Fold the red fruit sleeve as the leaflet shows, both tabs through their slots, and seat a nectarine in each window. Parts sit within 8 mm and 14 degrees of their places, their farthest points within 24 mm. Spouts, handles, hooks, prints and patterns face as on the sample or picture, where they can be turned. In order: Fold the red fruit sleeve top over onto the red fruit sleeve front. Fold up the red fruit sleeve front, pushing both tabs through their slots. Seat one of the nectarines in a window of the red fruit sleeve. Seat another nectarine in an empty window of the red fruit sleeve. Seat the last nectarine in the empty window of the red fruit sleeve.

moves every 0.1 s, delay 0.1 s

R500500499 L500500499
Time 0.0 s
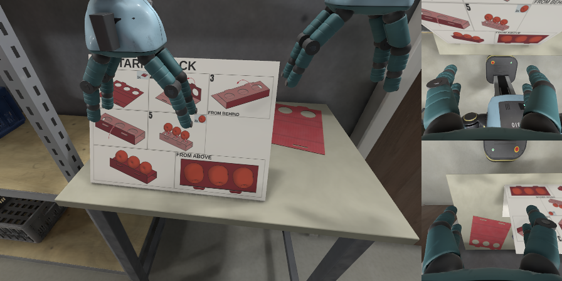C538 R541527324500600500401500513112t519434631i519566631m481566631r481434631e568498257 L470537317500600500599500487112t519566631i519434631m481434631r481566631e410503275 E507537

R495505497499499500500e503503503
R486513495498497501500e507506507 L500499498
R473527489496494502500e512510511
R459542483494491504500
R452553474492489505500 L500499498
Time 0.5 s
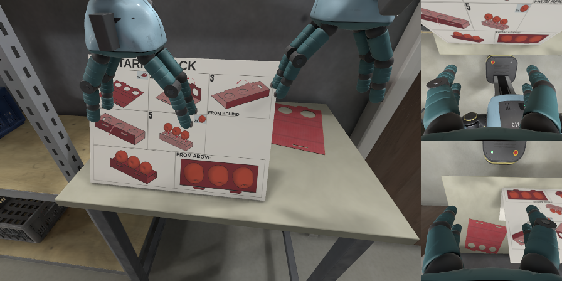C538 R535533322499600497400499509112t519434631i519566631m481566631r481434631e570499259 L470537316500600500599500487112t519566631i519434631m481434631r481566631e410503275 E507537

R449558466490489505500 L500499498501500500500
R455554464490491505500
R465544467491494505500 L500498498
R478530475494496504500 L500498498
R489516485
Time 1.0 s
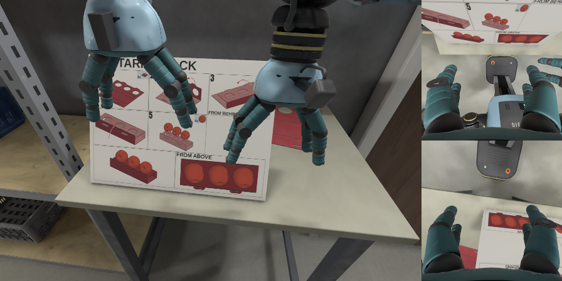C538 R518554310494599485400494497112t519434631i519566631m481566631r481434631e572502262 L470536316500600501599500487112t519566631i519434631m481434631r481566631e410503274 E507537

hold
hold
hold
R500500499
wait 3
R500499498 L500499498
hold
hold
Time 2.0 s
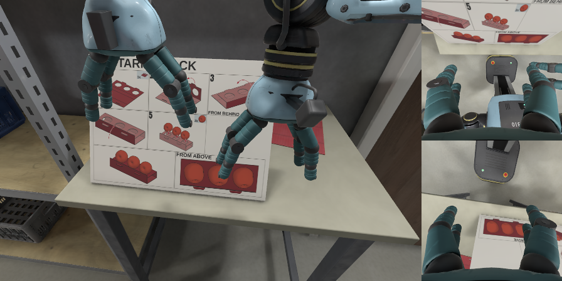C538 R516556308493598483400492496112t519434631i519566631m481566631r481434631e573502262 L470536316500600501599500487112t519566631i519434631m481434631r481566631e410503274 E507537

hold
hold
B500498500
B500492501
B500485503
R503500499 B500477505
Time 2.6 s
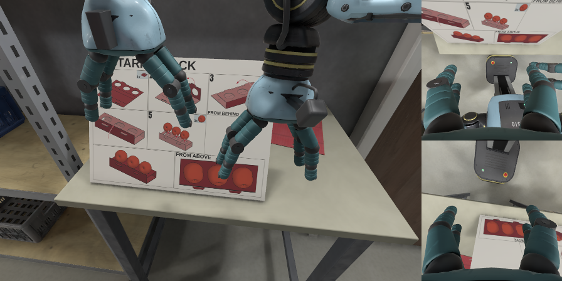C538 R516556308493598483400492496112t519434631i519566631m481566631r481434631e574502262 L470536316501600501599500487112t519566631i519434631m481434631r481566631e410503274 E507537

B501469506
B501462506
B501456507
B501450509
B501445510
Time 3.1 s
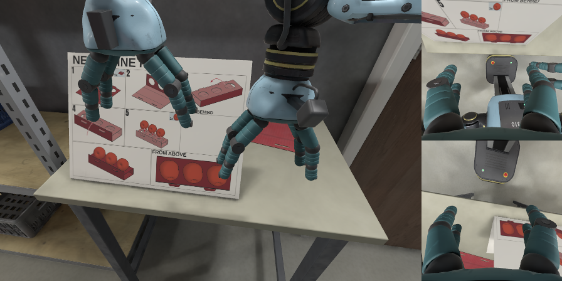C538 R516556308493598483400492496112t519434631i519566631m481566631r481434631e574502262 L470536316500600501599500487112t519566631i519434631m481434631r481566631e410503274 E507537

B501440511
B501436511
B501433512
B501431512
B502430513
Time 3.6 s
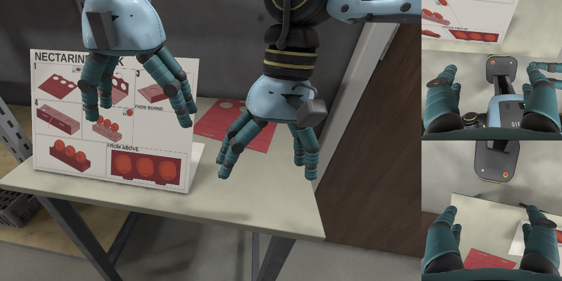C538 R516556308493598483400492496112t519434631i519566631m481566631r481434631e573502262 L470536316500600501599500487112t519566631i519434631m481434631r481566631e410503274 E507537

B502430513
B501430512
B501431512
B502433512
B502436512
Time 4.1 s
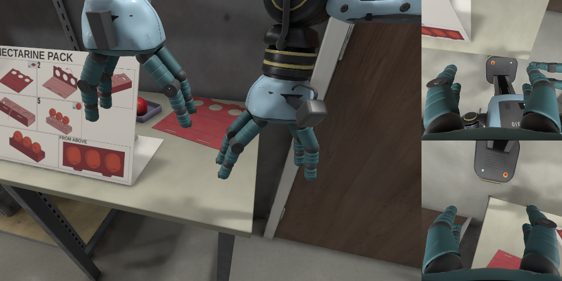C538 R516556308493598483400492496112t519434631i519566631m481566631r481434631e573502262 L470536316500600501599500487112t519566631i519434631m481434631r481566631e409503274 E507537

B501439511
L499500499 B501444510
B501449509
B501455508
B500462507
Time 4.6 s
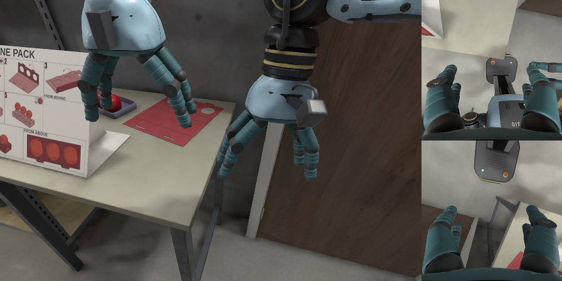C538 R515556308493598483400492496112t519434631i519566631m481566631r481434631e572502263 L470536316500600501599500487112t519566631i519434631m481434631r481566631e409503274 E507537

B500469505
B500475504
B501483503
B500491502
B502496501
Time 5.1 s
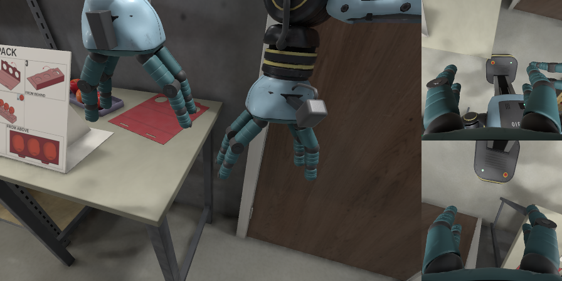C538 R515556308493598483400492496112t519434631i519566631m481566631r481434631e572502263 L470536316500600501599500487112t519566631i519434631m481434631r481566631e409503274 E507537

B507493502
B516486503
B526478505
B534471506
B540465507
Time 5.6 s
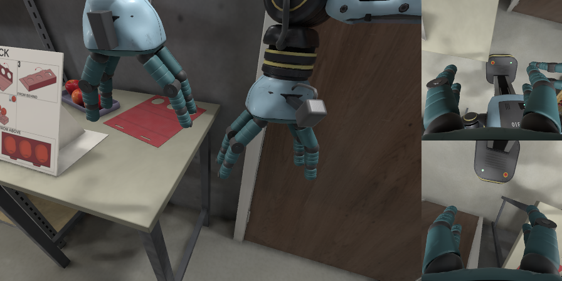C538 R516556308493598483400492496112t519434631i519566631m481566631r481434631e574503264 L471536316501600501599499487112t519566631i519434631m481434631r481566631e411503275 E507537

B544461508
B547459509
B549458510
B548458509
B545460508
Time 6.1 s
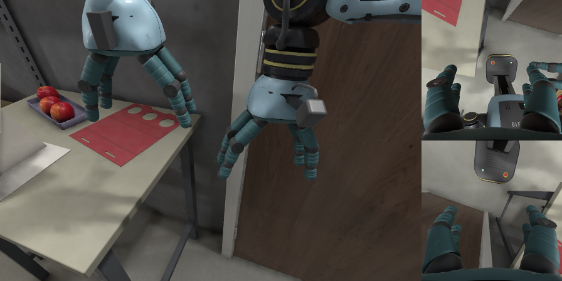C538 R516556308493598483400492496112t519434631i519566631m481566631r481434631e573502263 L470536316500600501599500487112t519566631i519434631m481434631r481566631e410503274 E507537

B541464508
B536469507
B529475505
B520483504
B511491502
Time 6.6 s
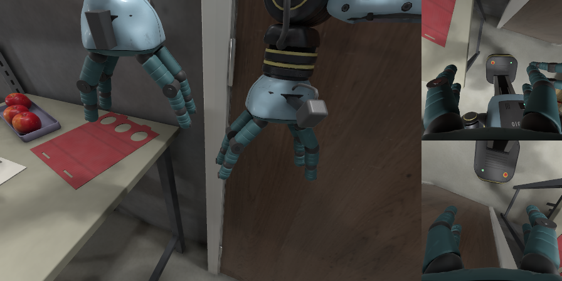C538 R515556307493598483400492496112t519434631i519566631m481566631r481434631e572502262 L470536315500600501599500487112t519566631i519434631m481434631r481566631e409502273 E507537

hold
hold
hold
hold
hold
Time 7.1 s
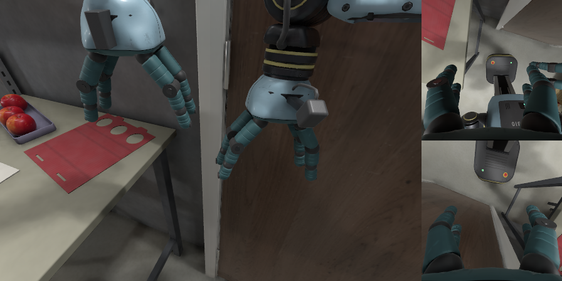C538 R516556308493598483400492496112t519434631i519566631m481566631r481434631e573502263 L470536316500600501599500487112t519566631i519434631m481434631r481566631e410503274 E507537

hold
hold
hold
hold
hold
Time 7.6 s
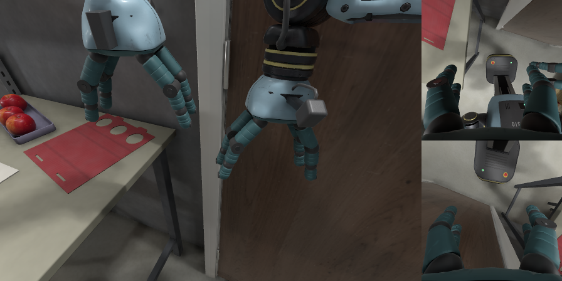C538 R516556308493598483400492496112t519434631i519566631m481566631r481434631e573502262 L470536316500600501599500487112t519566631i519434631m481434631r481566631e410503274 E507537

R494505502501500503500t500511500i500490500m500490500r500510500 L498500502500498500500
R486511506502499507500t500512500i500488500m500488500r500512500 L495501506500496499500
R473521513504499513500t500511500i500489500m500489500r500511500 L490504514500493498500
R460530519506499519500t500511499i500490499m500490499r500510499 L485506521501490497500
R445537524508500526500t500511500i500489500m500489500r500511500 L479510529501486497500
R433541527509501533500t500511500i500489500m500489500r500511500 L474513534501482496500
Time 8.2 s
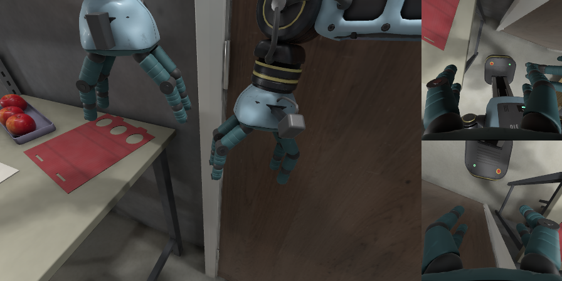C538 R508562312482597486402481494089t519448631i519553631m481553631r481447631e573505266 L468537320502600501600498494112t519566631i519434631m481434631r481566631e408504275 E507537

R425541529511504538500t500512500i500489500m500489500r500512500 L466517539501478496500
R421538530512507542500t500512500i500489500m500489500r500511500 L461521541500476497500
R422532530513512545500t500512500i500489500m500489500r500511500 L455526542500474498500e483521512
R427525530514517546500t500512500i500489500m500489500r500511500 L450530542500472499500e483522511
R438518529514522545500t500512500i500488500m500488500r500512500 L445534540500472499500e481524510
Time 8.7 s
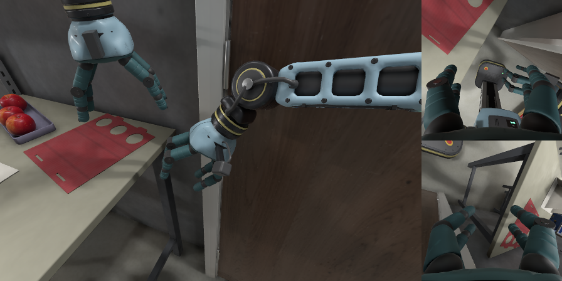C538 R478578324437578501422438493054t519467631i519537631m481537631r481463631e573519279 L454544335507600502597493523112t519566631i519434631m481434631r481566631e403510278 E507537

R451512529513526544500t500512500i500488500m500488500r500512500 L442537536499471500500e481527510
R467509527512530541500t500506500i500487500m500487500r500513500 L441540531499472501500
R482507526510533537500t500505500i500494500m500494500r500506500 L441541526498473503500e482529508
R497507522508534532500i500494500m500494500r500506500 L443540521498475504500e484526506
R509508519506534527500t500505499i500495498m500495498r500505498 L446538516498477504500e485524504
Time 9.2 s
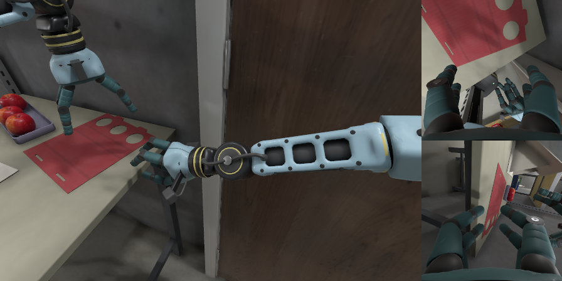C538 R458583337413529539467405498024t519481631i519521632m481521632r481479632e571537289 L432559350506600502581493559112t519566631i519434631m481434631r481566631e395520282 E507537

R517510514504532521500t500509497i500487496m500487496r500513496e492536509 L452534511498480504500e486524503
R521511510502528516500t500499500i500498500m500498500r500501500e493534507 L459529507499483504500
R519509506501522512500t500497501e496526504 L469522504499487503500
R516507503501516508500 L478515501499491503500
R510504501501510504500 L488509499
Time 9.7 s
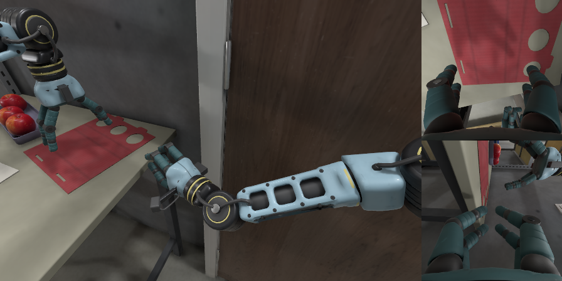C538 R463586344431503572496400500014t519484631i519515630m481515630r481485630e568549292 L413573355502600500562499579112t519566631i519434631m481434631r481566631e390529283 E507537

L495503499500497501500
Ri500501500m500501500
R501500499
R501500499
hold
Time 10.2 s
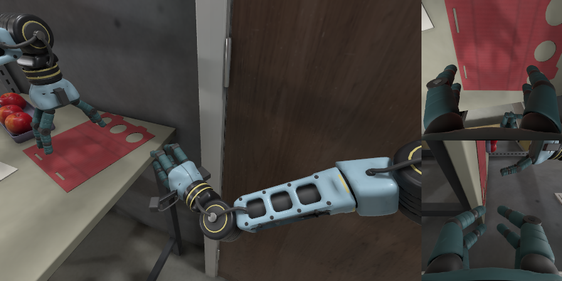C538 R465586345437500578499400500018t519483631i519517631m481517631r481483631e567551292 L409575356500600500558500582112t519566631i519434631m481434631r481566631e389530283 E507537

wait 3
L501498499
hold
hold
L501499499
hold
hold
L501504499
R501500499 L501510499
R501501500 L500519499
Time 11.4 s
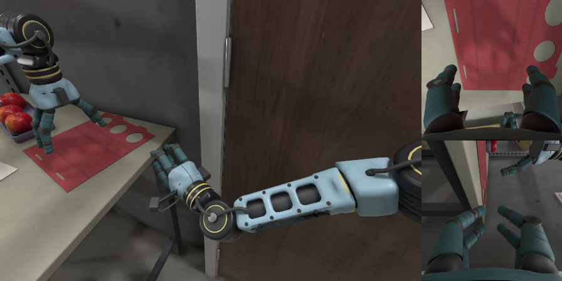C538 R465586345437500578499400500018t519483631i519517631m481517631r481483631e567551292 L409575356500600500558500581112t519566631i519434631m481434631r481566631e389530283 E507537

R501502500 L500526499e494515502
R501504500 L500530498
R500504500 L500529498
R501505500 L500525498
R501505500500500501500 L501521499
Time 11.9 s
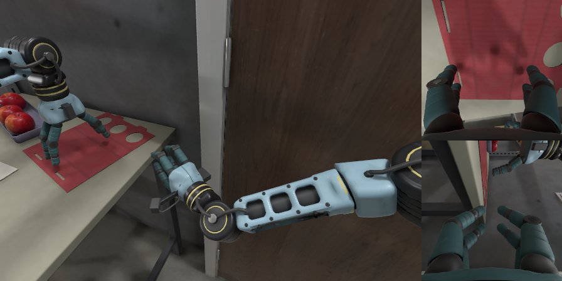C538 R466587345437500578499400500018t519483631i519517631m481517631r481483631e567552292 L409585356500600500558500581112t519566631i519434631m481434631r481566631e387534283 E507537

R501506500 L501514499
R501506501 L502508499
R501506501 L505503497
R501505501 L510501496500498500500
R501505502 L519501493500496500500
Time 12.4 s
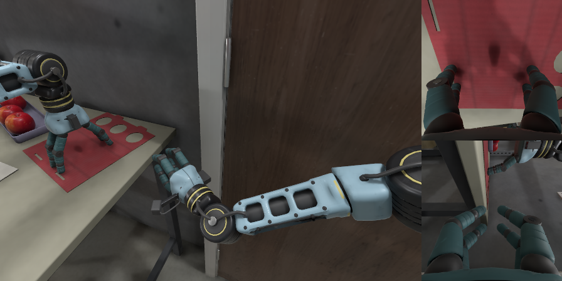C538 R466590346437500578500400500018t519483631i519517631m481517631r481483631e567554293 L410590356500600500558500582112t519566631i519434631m481434631r481566631e386537283 E507537

R500505502 L527501491500493500500
R499505504 L535501489500492500500
R498505506 L541501487500491500500
R496504508e492503502 L545501486500490500500
R494503509e490501502 L546501486499490500500i500502501m500502501
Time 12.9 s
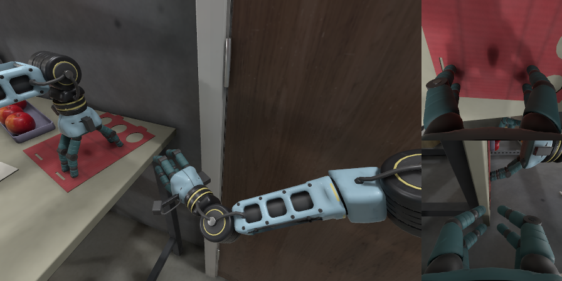C538 R465592347437500578500400500018t519483631i519517631m481517631r481483631e566556293 L420590353500600500551500586112t519566631i519433631m481433631r481566631e387536283 E507537

R494502510 L543501486499490500500
R493501510 L539501487499491500500
R494500509 L531501489500493499500
R495499507 L523501492500495499500m500499500r500499501
R497499504 L514501495
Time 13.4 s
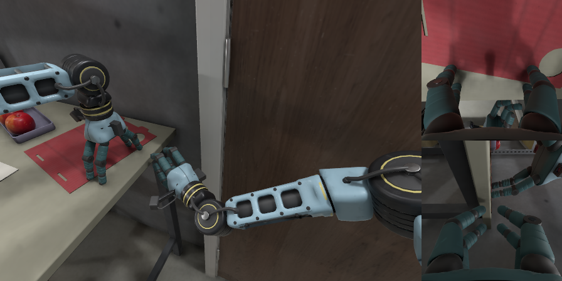C538 R462593352437500578500400500018t519483631i519517631m481517631r481483631e563557294 L435591348499600500539500592112t519567631i519434631m481435631r481567631e390533286 E507537

Lt499499501
L504500498499499500500
Lt499498501m500501500r500500499
hold
hold
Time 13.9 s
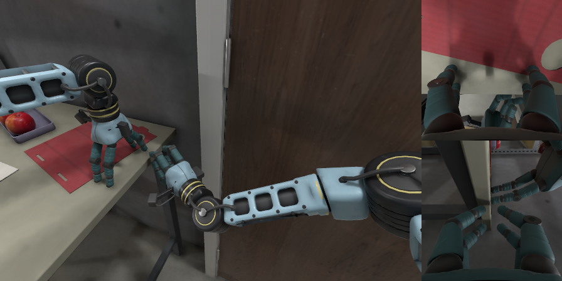C538 R462593353437500578500400500018t519483631i519517631m481517631r481483631e562558294 L439591347500600500536500593112t519567631i519434631m481433631r481566631e391533287 E507537

hold
Lt499498500
R501499499
Li500500499
Lt499498501
hold
R501499499 Lt499497501
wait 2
L501493498t500487500i500513500m500512500r500487500
L501488499499499500500e504493500
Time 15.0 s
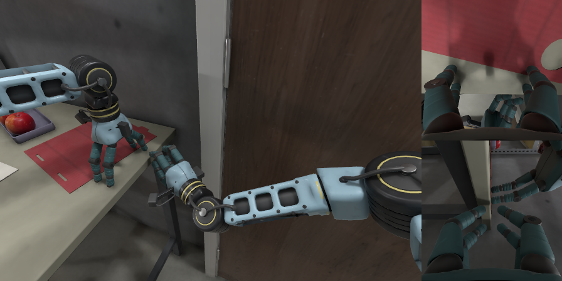C538 R462593353437500578500400500018t519483631i519517631m481517631r481483631e562558294 L439591347500600500536500593112t518566631i519434630m481434631r481566631e391533287 E507537

L499488505500493500500t501488500i500513500m500511500r500488500
L497492514500484500500t501488500i500512500m500510499r500488500
L494496527500469500500t500488500i500513500m500511500r500488500
L490498539500455500500t500490500i500511500m500511500r500488500
L488499549500444500500t500495500i500505500m500505500r500495500
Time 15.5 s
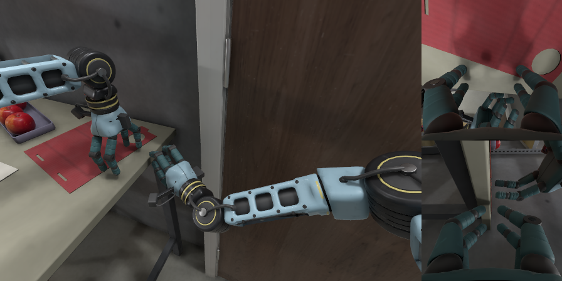C538 R462593353437500578500400500018t519483631i519517631m481517631r481483631e562557294 L438588351500600500521500598076t519546631i519453631m481450631r481548631e394531288 E507537

L486499555501437501500t500497500i500503500m500504500r500496500
L486499556501436501500t500499500i500501500m500500499r500499500
L487500553501439501500t500495500i500508500m500507500r500492500
L490500543501450501500t500499500i500501500m500504500r500499500
L493500532501462501500m500503500
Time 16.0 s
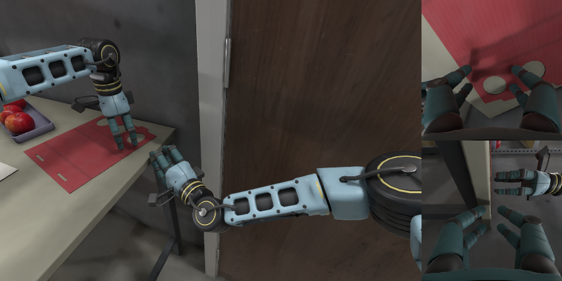C538 R462593353438500578500400500018t519483631i519517631m481517631r481483631e562557293 L432587372500600499443501582063t519540631i519460631m481457631r481540631e409533299 E507537

L497499518501477501500t500502500r500502500
L499499508
hold
hold
L501500499501499500500
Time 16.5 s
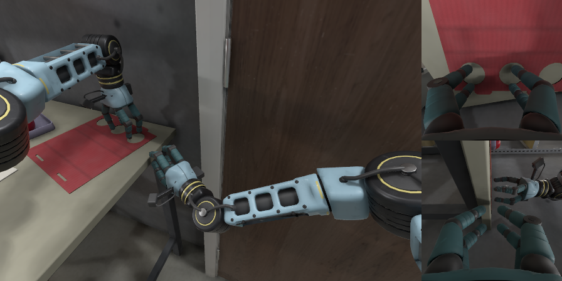C538 R462593353437500578500400500018t519483631i519517631m481517631r481483631e562557293 L430587381500600499419501558063t519540631i519460631m481460631r481540631e421538305 E507537

hold
hold
hold
L500503498
L500507498
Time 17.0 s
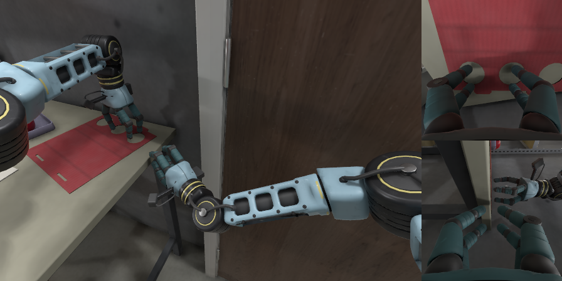C538 R462593353437500578500400500018t519483631i519517631m481517631r481483631e562557293 L430588381500600500418500557063t519540631i519460631m481460631r481540631e421538305 E507537

L500508498
L501507498
L504504496
L507502494
L510501492
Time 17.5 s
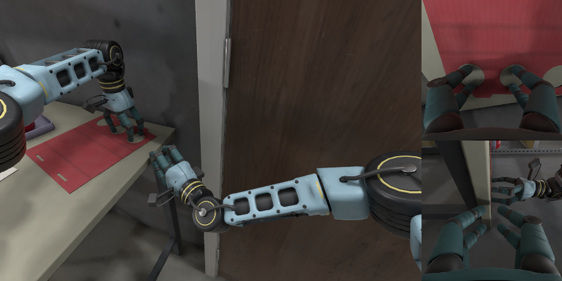C538 R462593353437500578500400500018t519483631i519517631m481517631r481483631e562557293 L431590381500600500418500557064t519540631i519460631m481460631r481540631e419538305 E507537

L513500492500499500500
L517500492500497500500r500499500
L520500493500495500500
L523500493500494500500t500499500m500499500
L525500493500493500500
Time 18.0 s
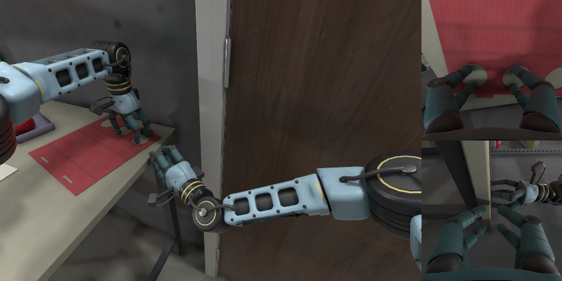C538 R462593353437500578500400500018t519483631i519517631m481517631r481483631e562557293 L436590378500600500416500554064t519541631i519460631m481461631r481541631e418536304 E507537

L527500494500492500500
L527500495500491500500
L527500496500491500500m500498500
L525500496500491500500
L523500496500492500500m500498501
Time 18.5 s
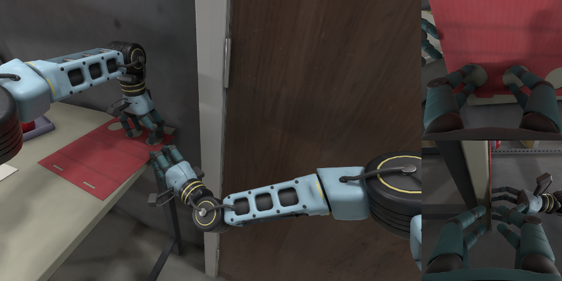C538 R462593353437500578500400500018t519483631i519517631m481517631r481483631e562557294 L446590376500600500410500544063t519540631i519460631m481460631r481541631e420535304 E507537

L520500497500493500500i500499501
L516500497500495499500
L512500498500496500500
hold
Li500500499
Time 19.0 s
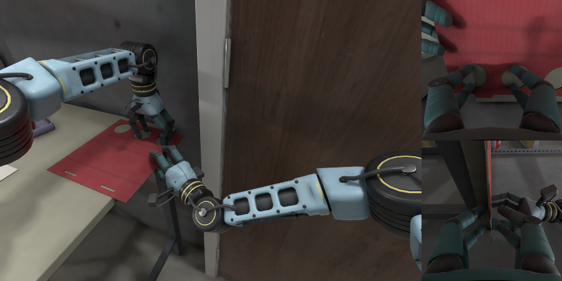C538 R462593353437500578500400500018t519483631i519517631m481517631r481483631e562557293 L453590376500600500407500537064t519540631i519460632m481460632r481541631e424535305 E507537

Lr500499500
hold
Lm500499499
hold
R500499499500501500500t500505500i500495500m500495500r500505500 Lm500500499r500498500
R499499498500502500500
R499499497t500506500i500495500m500495500r500505500 L501496499m500501500
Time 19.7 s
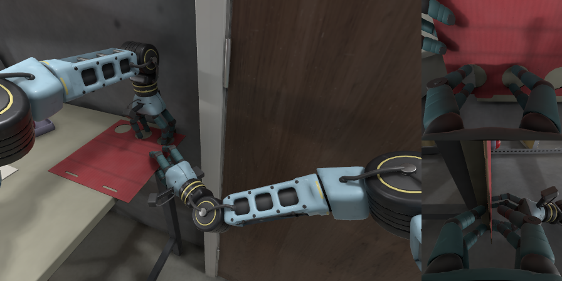C538 R462593353438500578500400500017t519484631i519517631m481517631r481483631e562557293 L453590376499600500407500536064t519540631i519460631m481459631r481541631e424535305 E507537

R500500498500502500500t500506500i500495500m500495500r500505500 L501489499
Rt500506500i500495500m500495500r500505500 L499478498500504499500
Rt500506500i500495500m500495500r500505500 L497467496501510499500r500501500
Ri500495500m500495500r500505500 L492456492502521500500t500508500i500492500m500492500r500509500
R500499498t500502499i500499499m500499499r500501499 L487446489502533500500
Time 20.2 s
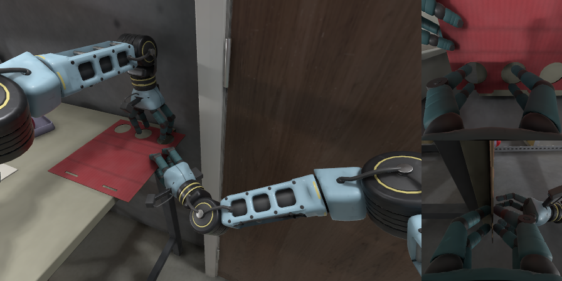C538 R461593352439500580500400500000t519493632i519509631m481509631r481491631e561558293 L453585375500600500408500540064t519540631i519460631m481460631r481539631e424533304 E507537

R500497499494500502500t500511494i500483492m500484492r500516492 L482438485503546500500
R501493500484500506500t500521487i500469479m500470480r500529480 L478432483504557500500
R500489497470500512500t500527481i500462469m500462470r500537471 L476430481505563501500
R498485492456500518500t500526482i500463470r500535472e512474497 L476430480505567502500
R494483482444500523500r500534473e513464495 L476435480505565503500
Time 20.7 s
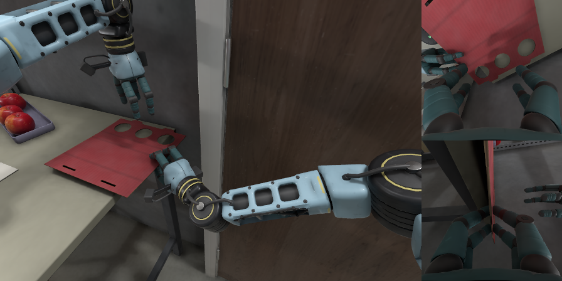C538 R461592353440508579506401515000t519495630i519506630m481507630r481495630e563556293 L446561371502600505450497586079t519548631i519452631m481452631r481548631e418524298 E507537

R490483473437500526500i500464471e508460494 L478441482505561503500
R488485467432500528500i500465472e506458492 L481451484504551503500
R486488464430499528500e499452489 L486463488503539503500
R486491466434499526500e482436483 L491476491502526502500
R488493475443500524500e450414468 L496487495
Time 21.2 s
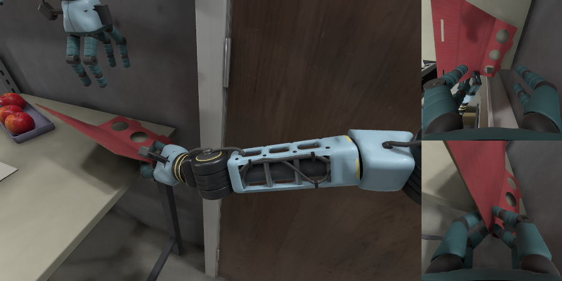C538 R457588343430545555533452581000t519494630i519505630m481506630r481495630e566541291 L437538365504600509526490596079t519548631i519452631m481452631r481548631e417518294 E507537

R494493486454502521500e436420463 L498494497501507501500
R500495496467503514500i500467475m500464472r500535472e444444469
R504497499e464471480
R504499502500501499500e490492494
R503500502516500493500e525520513
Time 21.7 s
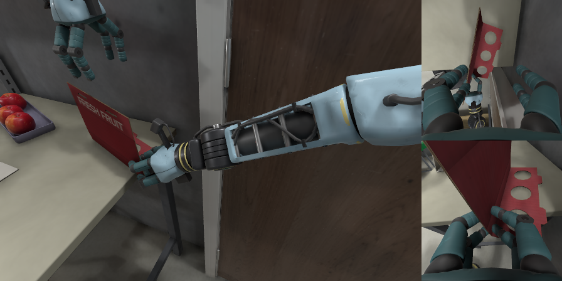C538 R454586335417549526538516591000t519494631i519505629m481506630r481494630e550517281 L436535364504599509539490592079t519548631i519452631m481452631r481548631e417517293 E507537

R502502503527499488500
R507502511538499484500e561588536
R514501521546501481500e544582526
R518503532555502479500m500465473r500536471e521564515 L501500499
R517506537562502477500e508551509
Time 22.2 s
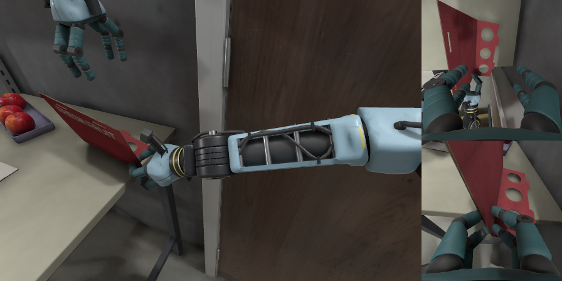C538 R455587338424550542535476591000t519494630i519505629m481506630r481494630e565537290 L436534364504599510539490592079t519548631i519452631m481452631r481548631e417517293 E507537

R514509534567501475500e499547507
R512511528568500475500e493545506
R508513518564500476500t500514492i500481489m500480489r500520488e488540503
R504513507555500480500t500499500i500499500m500499500r500499500e488534502
R500510499541499485500t500498500i500502500m500502500r500498500e486524502
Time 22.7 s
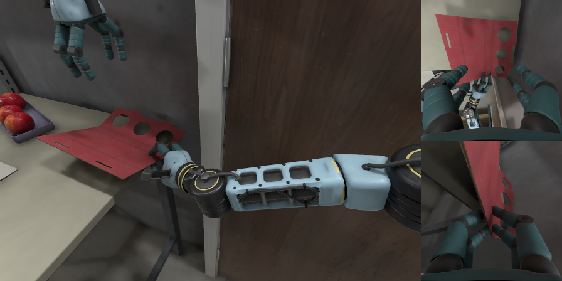C538 R461591352438520576514407535000t519494630i519506630m481506630r481494630e566555293 L436534364504599510539490592079t519548631i519452631m481452631r481548631e417516293 E507537

Rt500496500i500504500m500504500r500496500e492514501 Le502500501
R497503490511495496500t500491500i500509500m500509500r500491500
R496501480504487499500t500490500i500510500m500510500r500490500
R493500469501479500500t500493500i500507500m500507500r500493500
R491499463500475500500t500498500i500503500m500503500e521500496
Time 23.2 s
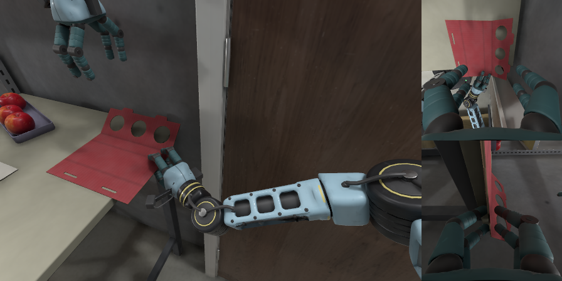C538 R461593350436500576500400500013t519485631i519514630m481514631r481486631e564561293 L436535364504599510539490592079t519548631i519452631m481452631r481548631e417516293 E507537

R492499467500477500500e518501496
R495500478i500500501
hold
hold
hold
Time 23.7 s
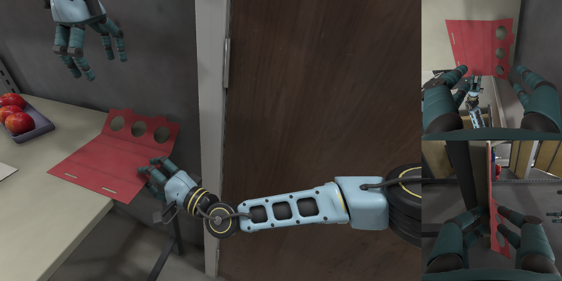C538 R457593339418500558500400500018t519483631i519517631m481517631r481483631e570562292 L436535364504599509539490592079t519548631i519452631m481452631r481548631e417516293 E507537

hold
R501499497500499500500t500504500i500495500m500496500r500504500
R501499496
R501499496i500495500
Rt500504501i500495500m500496501r500504501
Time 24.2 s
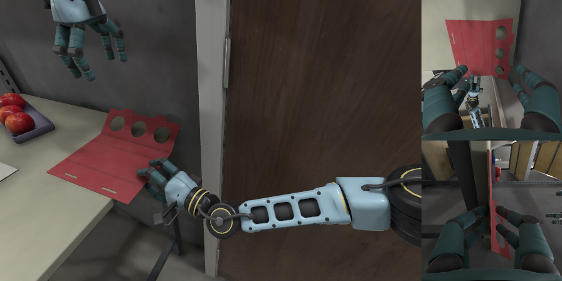C538 R457593338417500556500400500011t519486631i519513631m481514631r481486631e571562292 L436535364504599509539490592079t519548631i519452631m481452631r481548631e417516293 E507537

Rt500504501i500495500m500496501r500504501
Rt500504500i500495500m500496500r500505500
Rt500506500i500495500m500494500r500506500
R501499499502500499500t500506500i500495500m500494500r500506500
R501496499512499495500t500501500i500499500m500495500
